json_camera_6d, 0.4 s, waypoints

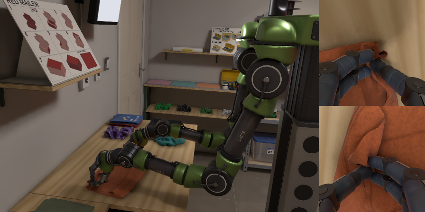R -155 248 1481, -50 77 39, 86 42 29, 0, tips 0 -8 145, 12 4 147, -12 4 147. L -276 318 1236, -50 77 39, -68 -63 38, 0, tips 0 6 146, 12 -6 146, -12 -6 147. Base. Camera 678, 4 -96 -27
{"right": {"position": [-0.155, 0.248, 1.481], "rotation": [-0.058, -0.481, 0.875, 0.863, 0.417, 0.287], "gripper": 0.000, "thumb": [0.000, -0.008, 0.145], "index": [0.012, 0.004, 0.147], "middle": [-0.012, 0.004, 0.147]}, "left": {"position": [-0.276, 0.318, 1.236], "rotation": [-0.539, 0.072, -0.839, -0.676, -0.631, 0.380], "gripper": 0.000, "thumb": [0.000, 0.006, 0.146], "index": [0.012, -0.006, 0.146], "middle": [-0.012, -0.006, 0.147]}, "base": [0.000, 0.000, 0.000]}

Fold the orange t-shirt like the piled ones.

{"right": {"position": [-0.142, 0.250, 1.476], "rotation": [-0.058, -0.481, 0.875, 0.862, 0.417, 0.287], "gripper": 0.000, "thumb": [0.000, 0.014, 0.133], "index": [0.012, -0.014, 0.137], "middle": [-0.012, -0.013, 0.138]}, "left": {"position": [-0.275, 0.318, 1.235], "rotation": [-0.539, 0.072, -0.839, -0.676, -0.631, 0.380], "gripper": 0.000, "thumb": [0.000, -0.018, 0.132], "index": [0.012, 0.011, 0.138], "middle": [-0.012, 0.011, 0.138]}, "base": [0.000, 0.000, 0.000]}
